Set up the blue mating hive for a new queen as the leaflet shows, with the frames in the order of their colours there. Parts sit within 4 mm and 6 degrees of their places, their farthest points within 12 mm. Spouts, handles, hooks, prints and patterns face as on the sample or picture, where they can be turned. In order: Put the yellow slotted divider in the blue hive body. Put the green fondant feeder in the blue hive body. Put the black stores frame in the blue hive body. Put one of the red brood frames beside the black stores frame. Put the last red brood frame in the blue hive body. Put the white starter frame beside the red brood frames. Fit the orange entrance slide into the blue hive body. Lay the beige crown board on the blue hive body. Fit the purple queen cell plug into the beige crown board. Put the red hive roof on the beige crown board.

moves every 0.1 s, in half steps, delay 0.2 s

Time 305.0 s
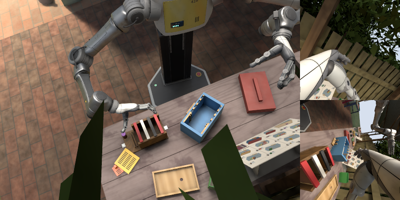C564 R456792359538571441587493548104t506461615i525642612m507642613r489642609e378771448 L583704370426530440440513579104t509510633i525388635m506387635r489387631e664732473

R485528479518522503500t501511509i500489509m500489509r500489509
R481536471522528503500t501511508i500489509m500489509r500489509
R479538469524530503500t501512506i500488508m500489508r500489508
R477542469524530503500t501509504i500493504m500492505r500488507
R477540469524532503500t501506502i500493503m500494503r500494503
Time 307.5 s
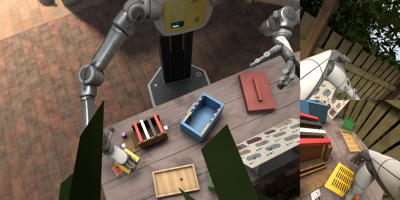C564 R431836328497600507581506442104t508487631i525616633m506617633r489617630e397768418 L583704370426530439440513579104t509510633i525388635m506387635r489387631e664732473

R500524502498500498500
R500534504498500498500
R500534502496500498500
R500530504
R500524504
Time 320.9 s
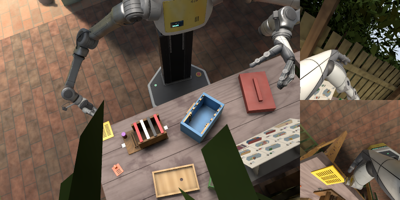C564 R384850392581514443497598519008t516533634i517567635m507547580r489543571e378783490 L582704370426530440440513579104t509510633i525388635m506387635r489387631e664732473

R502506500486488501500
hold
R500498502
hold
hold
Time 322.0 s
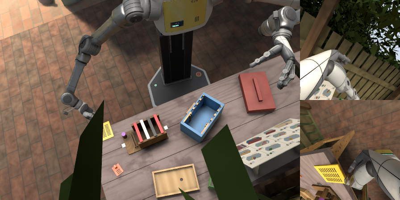C564 R385852387587507451495600506008t516533634i517567635m507547580r489543571e382787482 L583704370426530439440513579104t509510633i525388635m506387635r489387631e664732473

R509498482
R507498486
R506498492
hold
hold
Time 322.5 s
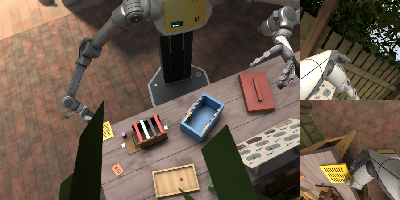C564 R388852382587508451495600506008t516533634i517567635m507547580r489543571e383788477 L582704370426530439440513579104t509510633i525388635m506387635r489387631e664732473

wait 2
Rt500501500
Rt501504500i500497500
hold
Rt501504500
Rt500503500i500497500
Rt500503501i500497501
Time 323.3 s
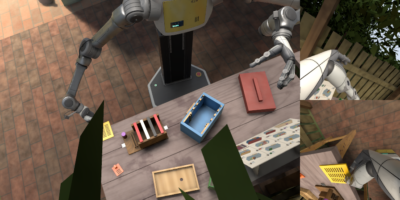C564 R388852382587508451495600507003t516537634i517565635m507547580r489543571e383788477 L583704370426530439440513579104t509510633i525388635m506387635r489387631e664732473

Rt500503500
Rt501504500i501496500
Rt500501500i501494500
Ri501494500
R500494500t500502499i500496499
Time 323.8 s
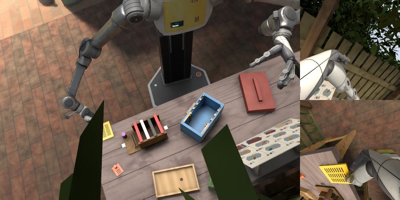C564 R388852382587508451495600507000t517540635i517561636m507547580r489543571e383788477 L583704370426530440440513579104t509510633i525388635m506387635r489387631e664732473

R500480500t501508498i501495498m500500499r500500499
R502462502t501513496i501493496m500500496r500500497
R502434504500500500500t502516495i502492496e481478523
R500412502t502514495m500500496r500500497e473468527
R502394502t501514496i502486495m500500497r500500497e467456527
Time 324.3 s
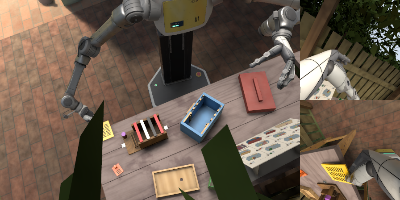C564 R388847382587508451495600507000t517541635i518558636m507547578r489544569e381786478 L582704369426530440440513579104t509510633i525388635m506387635r489387631e664732473

R506388502500500498500t501512496m500500497r500500497e467450527
R514384501504502498500t501512497m500500497r500500497e467446523
R526386501508504498500t501512496m500500497r500501497
R546394502514506497500t501513496m500500497r500501497
R564402501518508495500t501513496m500500497r500501497
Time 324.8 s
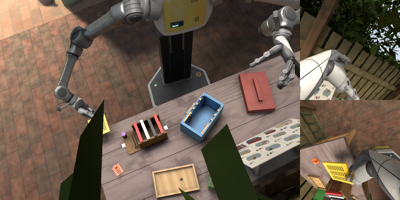C564 R389820381586509450495599510000t517542635i517559636m507547573r489544565e373775486 L582704370426530440440513579104t509510633i525388635m506387635r489387631e664732473

R582416500524510495500t501513496m500500497
R592430498528514495500t501513496m500501497r500501498
R602444500532516495500t501513496
R608452499534516493500t501513496m500501499r500502499
R610462499534516493500t501513496
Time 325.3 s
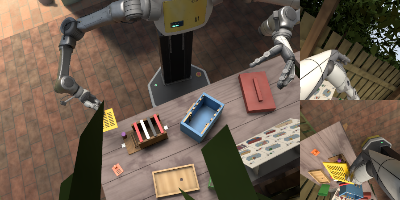C564 R408799381581518444500595530000t517542635i517559636m507548568r489545561e366759488 L583704370426530439440513579104t509510633i525388635m506387635r489387631e664732473

R610470497534516495500t501513495
R610476497536516494500t501513495
R610480497536516494500t501513496
R610486497536516494500t501513496
R610488495536518494500t501513496
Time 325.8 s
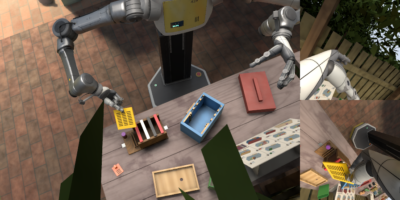C564 R436792379573532440511582557000t517542635i517559636m507548568r489547560e363746475 L583704370426530439440513579104t509510633i525388635m506387635r489387631e664732473

R610490495536518494500t501513496
R610492495534516495500t501513496
R612494495534516495500t501513496e546546400
R612496495536516494500t501513495
R612496495536516494500t500513495
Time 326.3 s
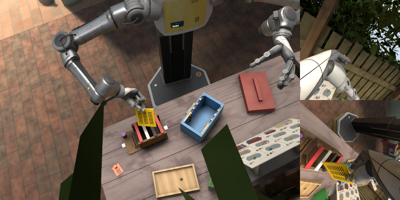C564 R464790378565548441525560576000t517542635i517559636m507548568r489547560e367744451 L583704370426530439440513579104t509510633i525388635m506387635r489387631e664732473

R612496495536518494500t500513495
R612496495536518494500t500513496
R610496495536516494500t500513496
R610496495536516494500t500513496
R610496495534518495500t500513496
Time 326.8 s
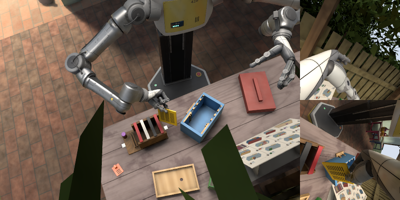C564 R492791376559563449540532586000t517542635i517559636m507548568r489547560e383756427 L583704370426530439440513579104t509510633i525388635m506387635r489387631e664732473

R604498495532518495500t500513496
R598500496532516495500t500513495
R590502496530514495500t500513495
R584504496526514495500t500513495
R564506495520512495500t500513496
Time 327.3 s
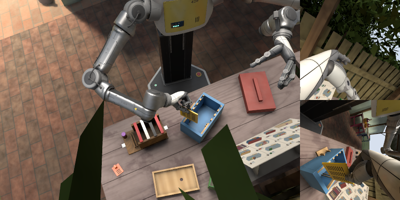C564 R519791375555574461553504584000t517542635i517559636m507548568r489547560e404764410 L583704370426530439440513579104t509510633i525388635m506387635r489387631e664732473

R542508498514508497500t500513496
R518504501506504498500t500513496
R504500502t500513496
Rt500513496
Rt500513496
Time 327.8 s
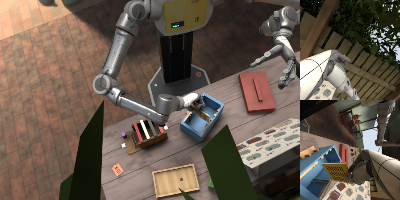C564 R531793374554578468559492580000t517542635i517559636m507548568r489547560e416769404 L583704370426530439440513579104t509510633i525388635m506387635r489387631e664732473

Rt500513495
Rt500513495
R496500502t500513495
Rt500513496
R496498502t500513496
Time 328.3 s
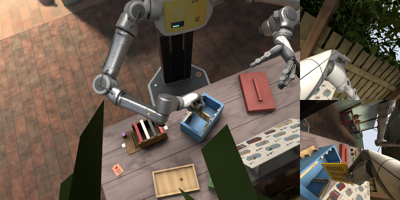C564 R531793374554577467559492580000t517542635i517559636m507548568r489547560e416769404 L583704370426530439440513579104t509510633i525388635m506387635r489387631e664732473

Rt500513496
Rt500513496
Rt500513496
R498500502t500513496
R498504502496500502500t499513495
R498508504492498504500t499513495
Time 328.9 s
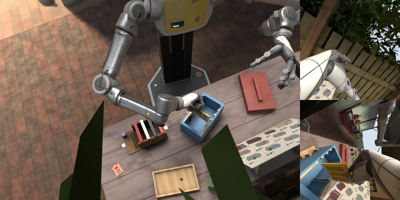C564 R531793374554577467559492580000t517542635i517559636m507548568r489547560e416769404 L583704370426530439440513579104t509510633i525388635m506387635r489387631e664732473

R496508504492498506500t499513495
R496510504492498506500t499513496
R498512504494500504500t499513496
R498514502496500502500t499513496
R498514502t499513496
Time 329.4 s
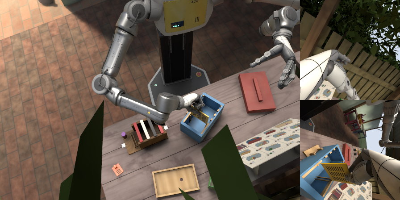C564 R530796374551578464558499581000t517542635i517559636m507548568r489547560e415768403 L583704370426530439440513579104t509510633i525388635m506387635r489387631e664732473

R498512502t499513495
Rt499513495
Rt499513495
Rt499513496
Rt499513496
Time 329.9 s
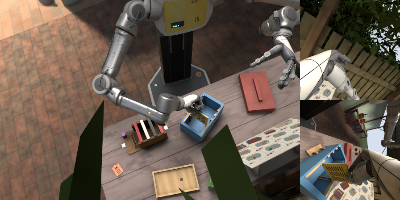C564 R530799374551578463559500581000t517542634i517559636m507548568r489547560e415769404 L583704370426530440440513579104t509510633i525388635m506387635r489387631e664732473

R498504502t499513496
R498516502t499513496
R498534502t499513496
R498550502t499513495
R498558502t499513495
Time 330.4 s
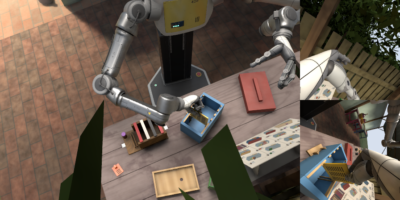C564 R530801374551578463559500581000t517542635i517559636m507548568r489547560e415769404 L583704370426530439440513579104t509510633i525388635m506387635r489387631e664732473

R498562502t499513495
R498558504t499513496
R500546504t499513496
R500532502t499513496
R498524502t499513495
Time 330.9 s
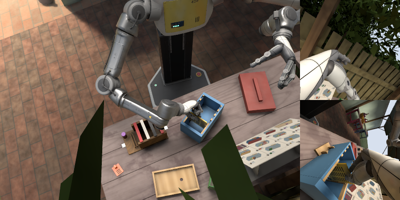C564 R530817375551578463558500581000t517542635i517559636m507548568r489547560e417777409 L583704370426530439440513579104t509510633i525388635m506387635r489387631e664732473

R498520502t499513495
R498516502t499513495
R498512502t499513496
Rt499513496
R500500502t499513496
